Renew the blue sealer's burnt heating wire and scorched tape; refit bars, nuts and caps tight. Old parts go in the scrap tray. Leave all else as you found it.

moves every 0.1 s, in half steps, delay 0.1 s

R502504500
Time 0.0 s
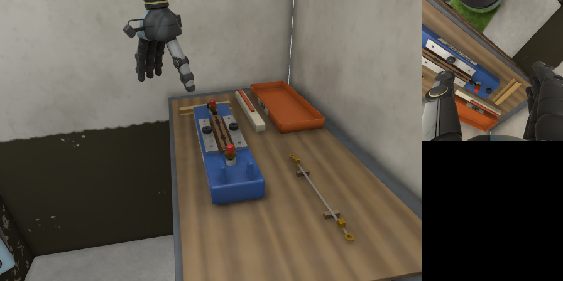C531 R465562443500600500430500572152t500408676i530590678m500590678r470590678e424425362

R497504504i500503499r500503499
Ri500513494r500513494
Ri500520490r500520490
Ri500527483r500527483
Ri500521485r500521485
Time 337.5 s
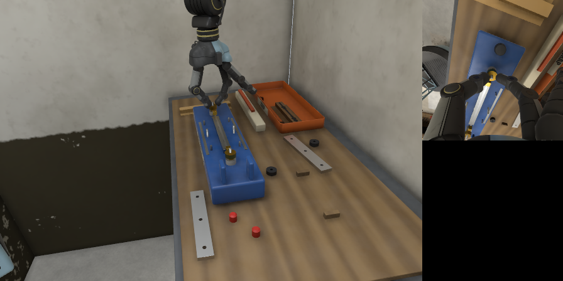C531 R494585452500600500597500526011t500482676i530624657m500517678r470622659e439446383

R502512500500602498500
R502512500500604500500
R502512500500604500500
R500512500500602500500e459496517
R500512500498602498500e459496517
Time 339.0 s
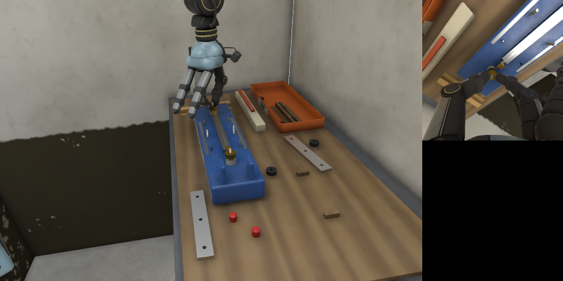C531 R493584452499600500437500422012t500480677i530624657m500516678r470622659e414452402

hold
Rt500501499m500501500
hold
R502502502498498500500
R502504502498468500500
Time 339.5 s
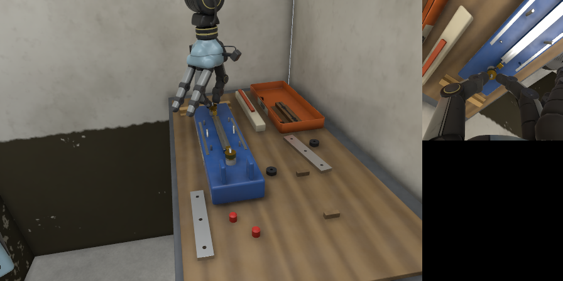C531 R493584452499600500437500422012t500481676i530624657m500516678r470622659e413452402

R502504502500430500500
R504504501500408500500
R504502501500404500500
R503504505500404500500
R504502503500404500500
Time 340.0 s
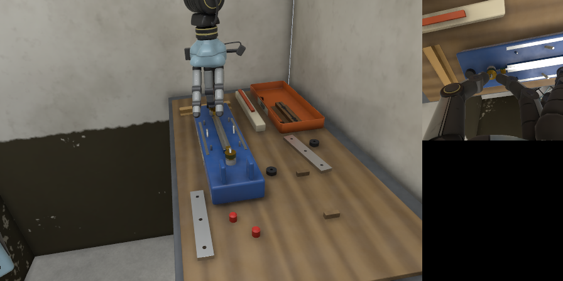C531 R493584452500600499510499400012t500481676i530624657m500517678r470622659e421448396

R504504503500404500500
R504504503500404500500
R504504503500404502500
R502504502500402502500
R501504504500402500500
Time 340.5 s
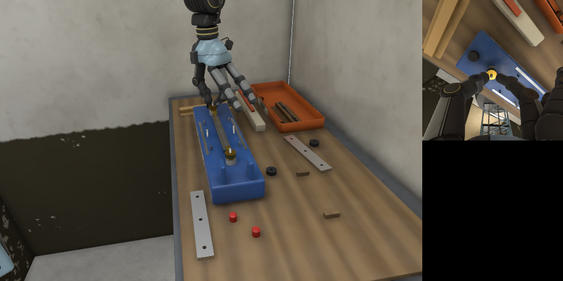C531 R494584452500600500584500446012t500481676i530624657m500517678r470622659e431446389

R501504504500400500500
R501502504500400500500
R503504505500400500500
R501504504500400500500
R499504504500400502500
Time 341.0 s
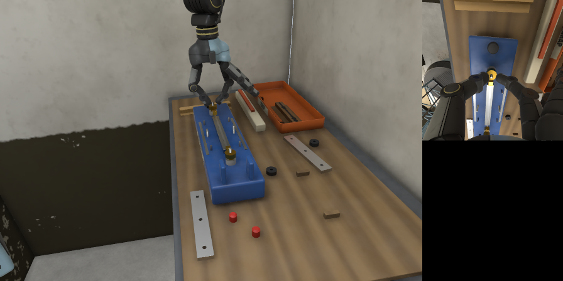C531 R494584453501600500594499535012t500481676i530624657m500517678r470622659e440445382

R500502502500400502500
R500504502500400500500
R500504502500400500500
R500504502500400500500
R502504502500402500500
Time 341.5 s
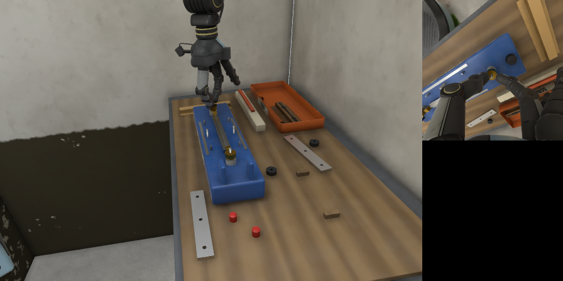C531 R493584453501600501527499596012t500481676i530624657m500517678r470622659e449445375

R500504502500404500500
R500504502498404500500
R500504502498404500500
R500504502500404502500
R500504500500404502500
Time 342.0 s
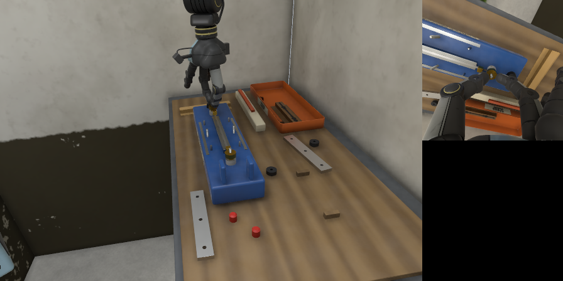C531 R493584453500600500442500581012t500481676i530624657m500517678r470622659e458447369

R500504500500404500500
R498504502500404500500
R500504500500404500500
R502504500500404500500
R502504500500404500500
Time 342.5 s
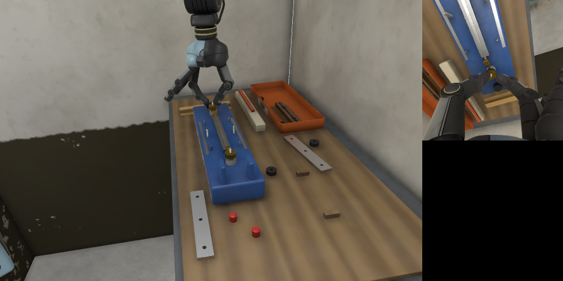C531 R493584452500600500400500505012t500481676i530624657m500517678r470622659e468451362

R502504500500404500500
R502504500500404500500
R502508500500428500500
R502520502500468502500
R502520502500518502500
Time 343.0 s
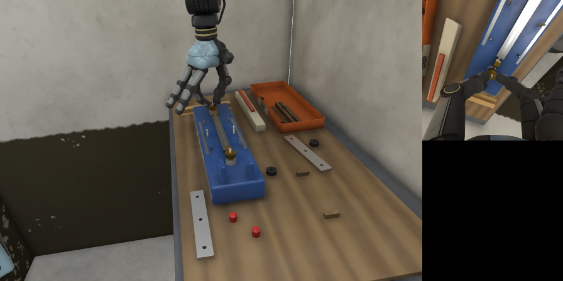C531 R493585452500600500419500441012t500481676i530624657m500517678r470622659e476456357

R500514502500564500500
R498512502498592500500
R500512502498600502500
R502512502500600502500
R500510502500600502500
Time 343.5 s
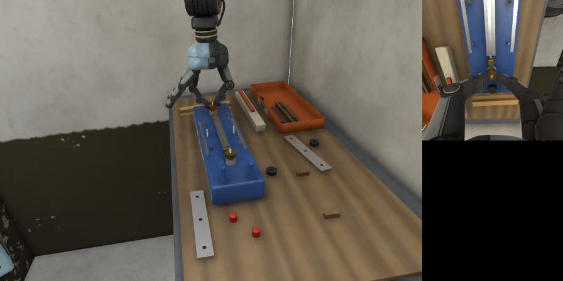C531 R493585453500600501401500511012t500481675i530624657m500517678r470622659e467451363

R500510502500600502500
R502512502500600502500e463478516
R500512502500600502500t500500501e463480516
R500512502500600502500
R500510502500600502500
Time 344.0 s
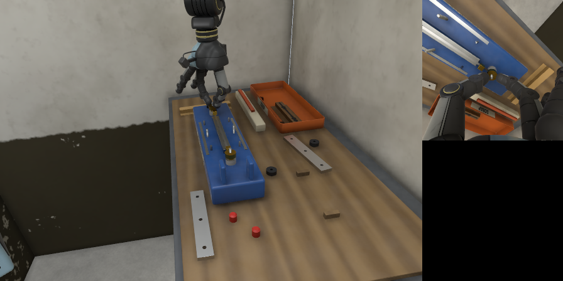C531 R493585453500600501447500585012t500482675i530624657m500517678r470622659e458448369

R502510502500602502500m500499500
R502512502500604502500
R502512502500604500500
R501512504500604500500t500499501
R501512504500604500500
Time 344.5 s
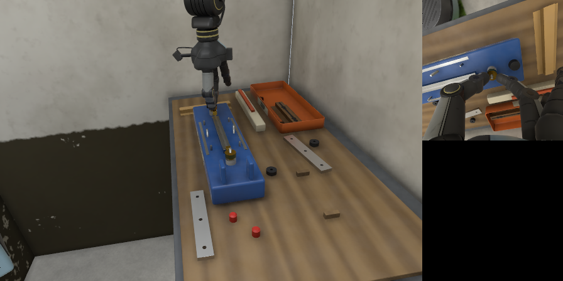C531 R494585453500600500536500593012t500482676i530624657m500517678r470622659e448446377

R502512502502604500500m500499500
R502512502502604500500t500499501
R502512502500604500500m500499500
R502512502500604500500
R502512502500602498500
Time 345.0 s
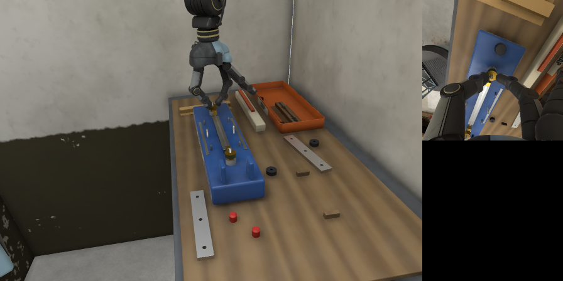C531 R494585452500600500597500526012t500481676i530624657m500517678r470622659e439446384

R502510502500602498500
R502512502500604498500
R502512502500604498500
R502510502500604500500
R502510502500604500500
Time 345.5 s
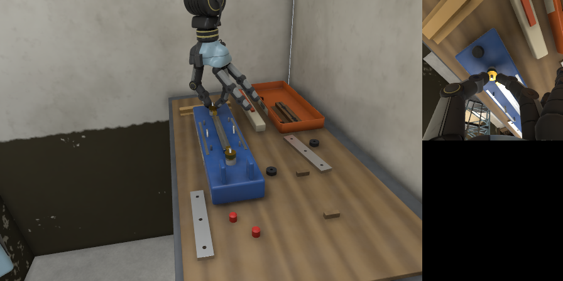C531 R493585452499600500579500438012t500482676i530624657m500517678r470622659e429447391

R502510500500602498500
R502510500500600498500
R502510502500600498500
R502510502498600500500
R502510502498600500500
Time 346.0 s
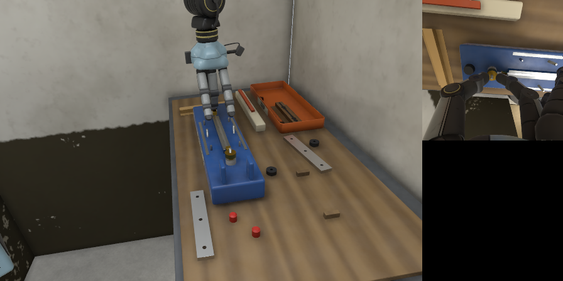C531 R493585452499600500500500400012t500481676i530624657m500517678r470622659e420450398

R504510503500600500500t500499501m500498499
R504510501500598500500
R504510499498572500500
R506510499498534500500
Rm500499500
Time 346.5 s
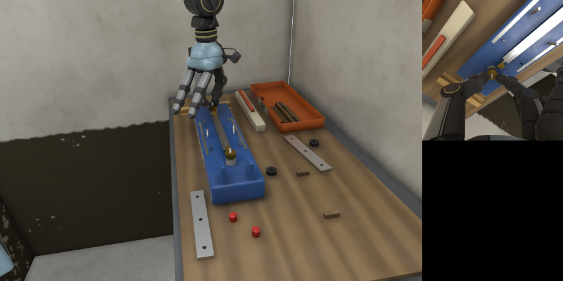C531 R492585452499600501437500422012t500481676i530624657m500516678r470622659e413454403

hold
R502510498498502500500
R504504499t500496500m500503500
R504494499498500500500t500491500m500508500
R504494501498472500500t500487499m500512500
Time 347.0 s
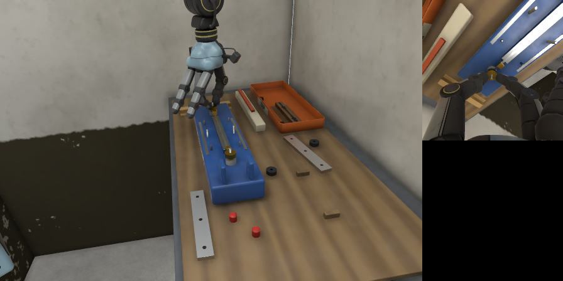C531 R493585452500600500437500422019t500477677i530624657m500519678r470622659e413454403

R503496505500434500500t500491499m500509500
R505502505500412500500t500497499m500504500
R504502503500406500500
R502502502500404500500
R502502502500404500500t500501500
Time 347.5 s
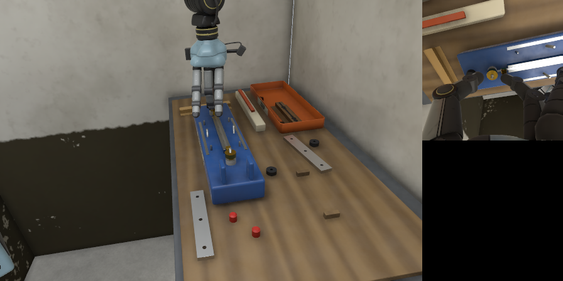C531 R493584452500600500508500400034t500470676i530624657m500527678r470622659e420449397

R504504503500404500500
R502504502500402500500
R502504502500400500500
R502502502500400500500
R502504502498400500500
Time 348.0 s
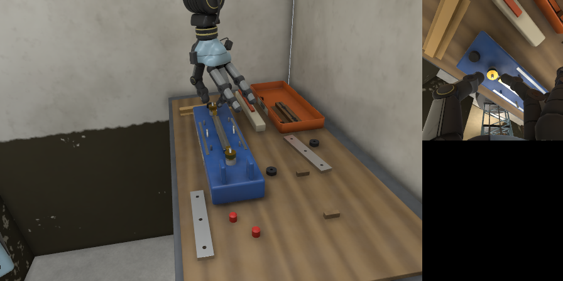C531 R493584452501600500584499446034t500470676i530624657m500527678r470622659e429446390

R502504502498400502500
R502504502500400502500
R504504501500400500500
R502504502500400500500
R499504504500406502500
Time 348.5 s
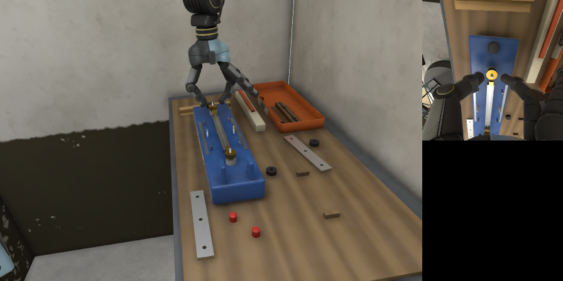C531 R493584452501600500594499535034t500470676i530624657m500527678r470623659e439445383

R502510502500442502500
R502518500500480500500
R500524502500498500500
R502522502
R502514500
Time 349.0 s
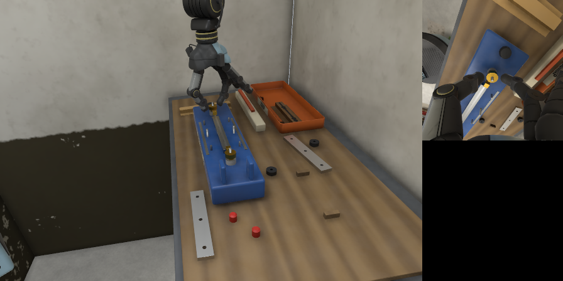C531 R493587453501600500581500559034t500470676i530624657m500527678r470623659e442446382

hold
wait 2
Rt500501500m500499500r500502498
R502504502t500504500m500496500
hold
Rt500504500m500496500
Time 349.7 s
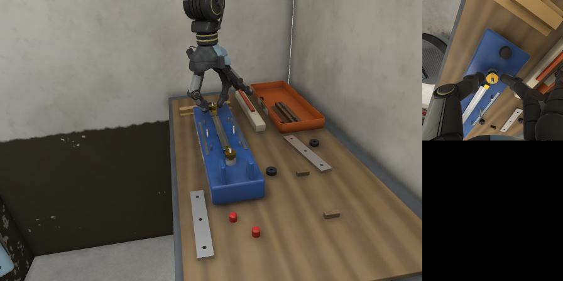C531 R493588452500600500581500558028t500473676i530624657m500524678r470622660e442446382

Rt500504500m500496500
Rt500504500m500496500
Rt500499500m500496500
Rt500501500m500499500
Rt500507498i500497503m500490496r500501499
Rt500514495i500493506m500481492r500498502
R502504502500506500500t500517493i500493506m500475489r500494505
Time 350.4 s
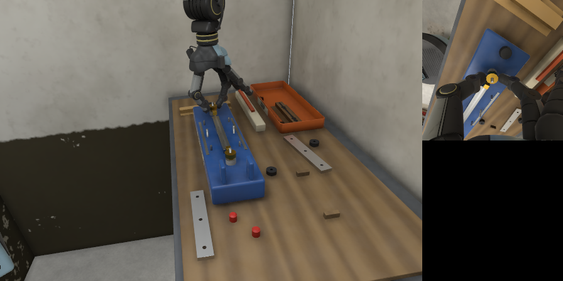C531 R493588452500600500581500558020t500476676i530623658m500520678r470621661e442446382

R502504502500540500500t500516494i500492506r500492506
R502502500500578500500t500516494i500492506r500492506
R502502500500596500500i500492506r500494505
R502502500500598500500i500492505r500493504
R502502500500598500500t500513495i500492505m500480492r500496503
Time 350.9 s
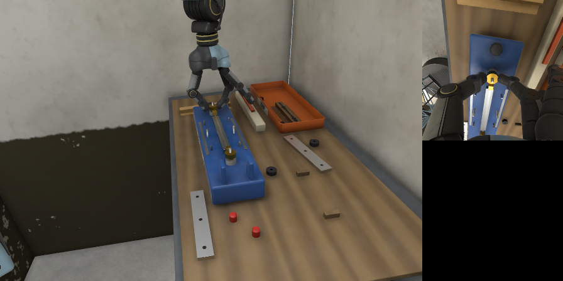C531 R493588452500600500600500507019t500477675i530611668m500519677r470611668e436447387

R502502500500600500500t500513496i500492505m500481493
R502502502500598500500t500512496i500492505m500483494
R501504504500566500500t500513496i500494503m500482493
R502504502500526500500t500515495i500498501m500479491
Rt500516494i500499500m500476489
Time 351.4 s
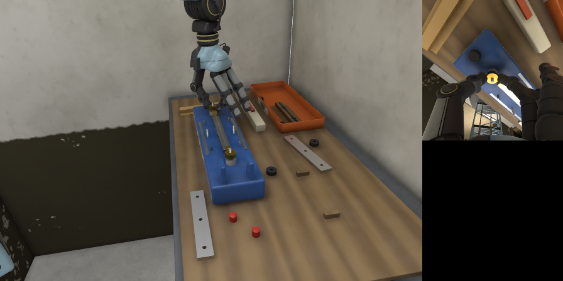C531 R493588452500600500578500437019t500477675i530599675m500519677r470607671e429448392

Ri500498501
Rt500514495m500479492
R502504502500502500500t500506498i500500501m500491497
Rt500499500i500502499m500500501
Ri500501499m500501500
R502504500t500499500
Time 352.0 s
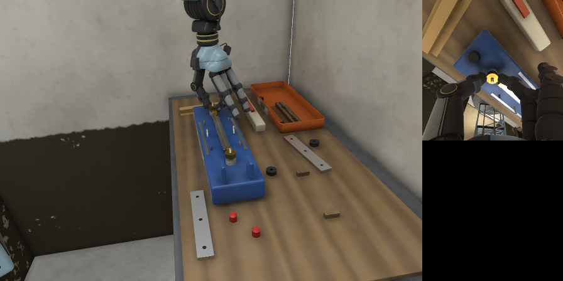C531 R493588452500600500578500437022t500475676i530599675m500521678r470608671e429448392

Rt500499500m500500499
Rt500498500m500502500
Rm500502500
R502502502t500498500
R502492502t500499500
R500478502t500501500i500511494m500501500r500507495
R500470502t500501500i500516490m500501500
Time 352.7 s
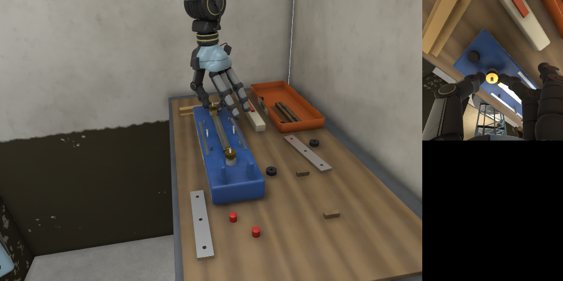C531 R494586452500600500577500437027t500473676i530600674m500523678r470608670e428447391

R502472502t500501500i500516490m500501500r500513490
R502484502t500499500i500513490m500501500
Rt500499500i500510492m500501500r500509493
Ri500507494r500505495
hold
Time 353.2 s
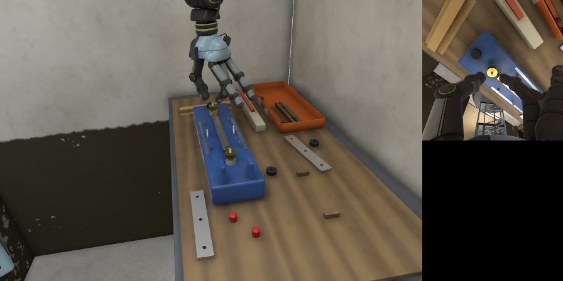C531 R493581452500600500577500437028t500473676i530622660m500524678r470621660e427445390

R502502502t500499500i500502498m500501500r500505496
R501492506500492500500r500503497
R498480514500480500500m500501500
R493482527498458500500r500505496
R490494539498436500500r500503497
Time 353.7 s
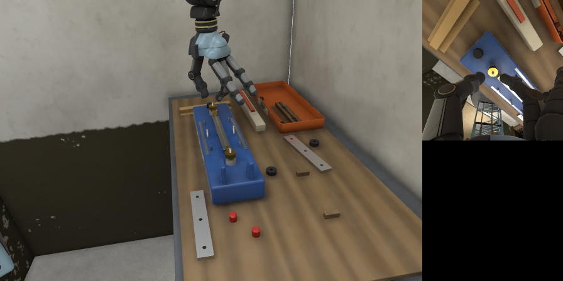C531 R493578454500600500584500445030t500472676i530624657m500525678r470619662e427444389

R486504546500422500500
R486506548500416500500r500505496
R484504550500414500500r500505496
R486504550500416500500
R486504548500416502500r500503497
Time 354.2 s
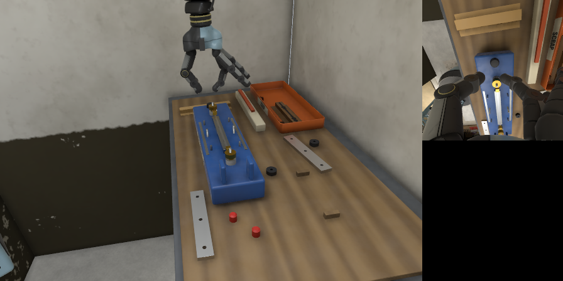C531 R489577466501600500599499516030t500472676i530624657m500526678r470623659e433448390

R486502548500416502500
R484504550500416500500
R484506550500416500500
R484504550502416500500
R486504548502416500500
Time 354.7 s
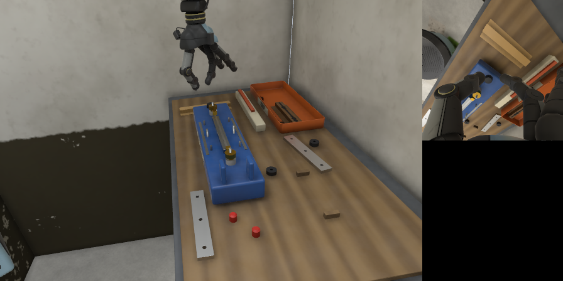C531 R484577479501600500558500581030t500472676i530624657m500526678r470624657e440453392

R486508548500416500500
R486514548500418500500
R487542542500430500500
R490572533500446500500
R495578519500468500500
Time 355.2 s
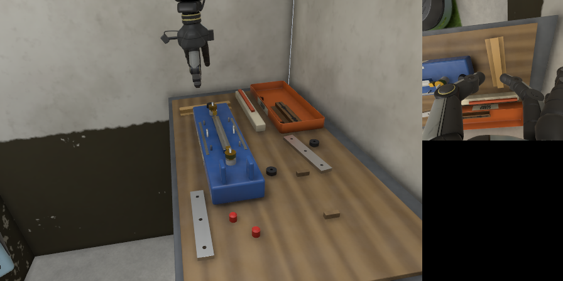C531 R481583490500600500491500600030t500472676i530624657m500526678r470625657e446463397

R501564508
R500536502
hold
hold
hold
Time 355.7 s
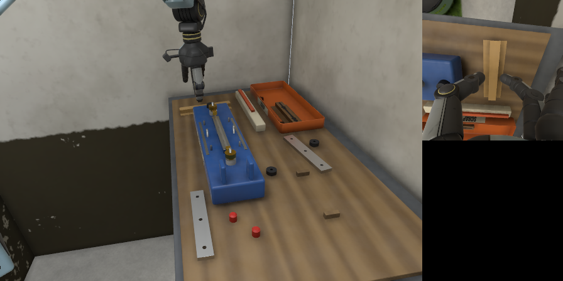C531 R480593492501600500482500598030t500472676i530624657m500526678r470625657e448467399

hold
hold
R502504500
R504504501
hold
R502504502
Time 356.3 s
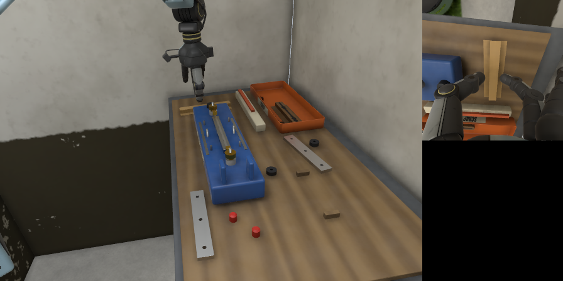C531 R480593491501600500482500598030t500472676i530624657m500526678r470625657e448467399

hold
R502506502
R501520506500498500500
R501538508
R501546508
R501540506
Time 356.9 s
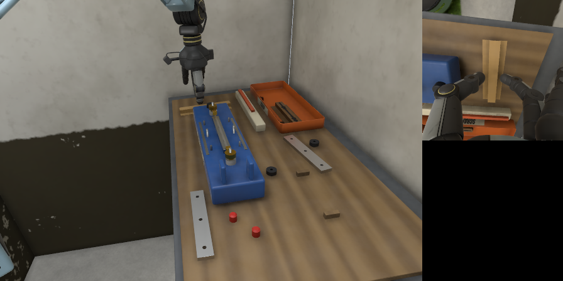C531 R480598492500600500481500598030t500472676i530624657m500526678r470625657e448471401

R501534504
R502532502
R502522502
hold
hold
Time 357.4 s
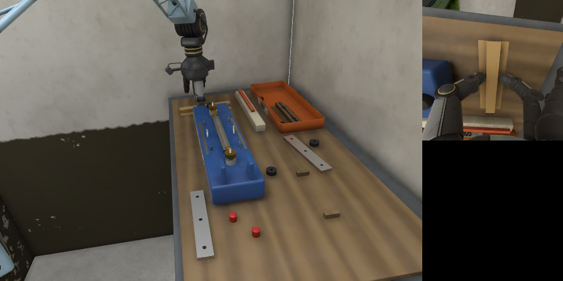C531 R480605493501600501481500598030t500472676i530624657m500525678r470625657e449474403

hold
Rt500503500m500498500
Rt500505500m500496500
hold
Rt500500499m500496501
Rt500499500m500496501
Rm500496500
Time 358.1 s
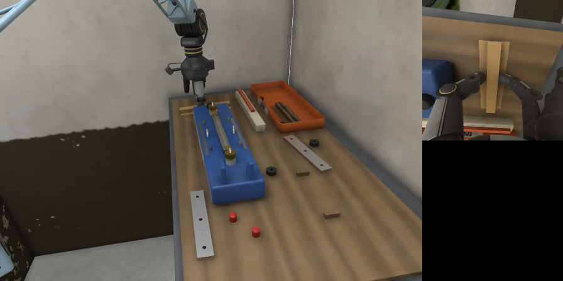C531 R480604493501600500481500598025t500473676i530624657m500521678r470625657e449474403

Rm500495500
Rt500503499m500497499
Rt500506498i500495504m500493497r500495504
Rt500507498i500493506m500492497r500493506
Ri500492506m500491497r500492506
R502502502i500492506r500492506
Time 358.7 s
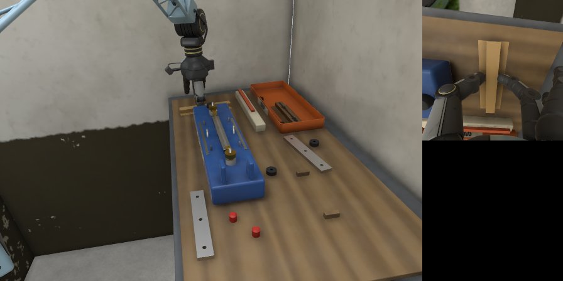C531 R480605493501600501481500598023t500473676i530618662m500519678r470618662e449474403

R502496502i500492506r500492506
R502482502i500492505r500492505
R502460500i500492505r500492505
R502430500i500492505r500492505
R503406496500496502500i500492505r500492505
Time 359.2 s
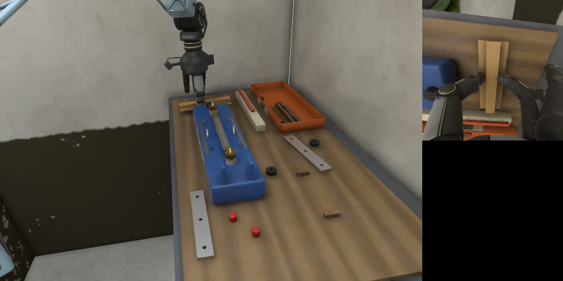C531 R480596493501600501481499598023t500473676i530606670m500519678r470606670e448469400

R505394481500488502500i500492504r500492504
R513408458500476500500i500492504r500492504
R520444430498460500500
R525478411498450502500
R529498401498446502500
